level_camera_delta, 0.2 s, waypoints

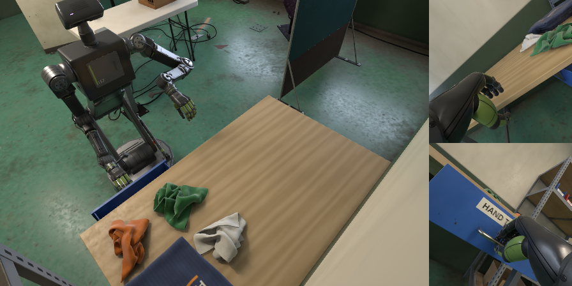R -487 1169 722, 55 59 -59, 40 -81 -43, 3, tips 15 40 124, 22 57 125, 3 59 125, -12 60 122, -28 55 109. L -191 948 1002, 30 90 -31, -61 44 66, 48, tips 15 -15 124, 21 -78 125, 4 -78 125, -13 -79 122, -28 -81 109. Base. Camera 1849, -3 76 65, 100 5 0

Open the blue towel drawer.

R487499516500500500497t504530485i498483492m501491496r500495498l500500500 L500500500500500500501t500500500r500500500l500500500 B500500500
